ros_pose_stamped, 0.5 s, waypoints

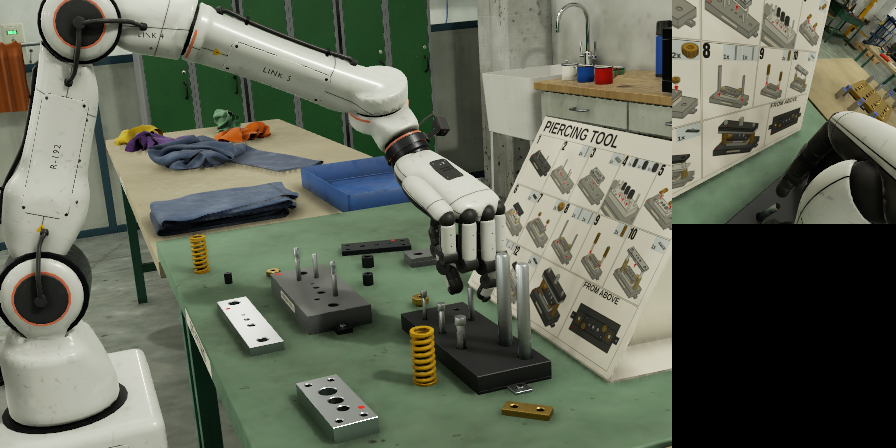R 621 -149 78, 0 -1 -100, 41 -91 1, 14, tips 21 41 176, 22 91 178, 9 61 105, -14 57 94, -30 55 84. Base. Camera 128 -1206 469, 27 93 -24, 95 -30 -9
pose: {position: {x: 0.6215, y: -0.1491, z: 0.0778}, orientation: {x: 0.978, y: 0.208, z: 0.001, w: 0.004}}
gripper: {position: 0.0141}
thumb: {thumb_x: 0.0215, thumb_y: 0.0406, thumb_z: 0.1764}
index: {index_x: 0.0217, index_y: 0.0906, index_z: 0.1784}
middle: {middle_x: 0.0090, middle_y: 0.0614, middle_z: 0.1054}
ring: {ring_x: -0.0142, ring_y: 0.0568, ring_z: 0.0936}
little: {little_x: -0.0302, little_y: 0.0553, little_z: 0.0843}
base: {forward: 0.0000, left: 0.0000, turn_left: 0.000}

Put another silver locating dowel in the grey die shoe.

pose: {position: {x: 0.6223, y: -0.1489, z: 0.0708}, orientation: {x: 0.978, y: 0.208, z: 0.002, w: 0.004}}
gripper: {position: 0.0022}
thumb: {thumb_x: 0.0216, thumb_y: 0.0476, thumb_z: 0.1764}
index: {index_x: 0.0234, index_y: 0.0789, index_z: 0.1785}
middle: {middle_x: 0.0089, middle_y: 0.0615, middle_z: 0.1056}
ring: {ring_x: -0.0143, ring_y: 0.0567, ring_z: 0.0935}
little: {little_x: -0.0304, little_y: 0.0554, little_z: 0.0840}
base: {forward: -0.0001, left: -0.0001, turn_left: 0.000}
